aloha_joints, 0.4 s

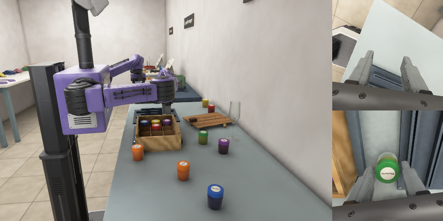R joints 93 -2 89 82 -53 -107 112, 418 127 49, 0 0 -100, -13 99 0, 51. L joints 118 120 83 127 -33 -145 -9, 279 500 108, 1 0 -100, 96 27 1, 51. Torso joints 695. Base. Camera 257 -1004 434, 13 94 -30, 99 -14 -1
[2.053, 2.095, 1.449, 2.214, -0.569, -2.535, -0.151, 0.55, 1.615, -0.044, 1.546, 1.437, -0.924, -1.876, 1.949, 0.54, 0.695, 0.000, 0.000, 0.000]

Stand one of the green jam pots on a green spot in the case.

[2.054, 2.094, 1.448, 2.213, -0.570, -2.534, -0.152, 0.55, 1.615, -0.044, 1.544, 1.435, -0.926, -1.874, 1.947, 0.43, 0.694, 0.000, 0.000, -0.001]
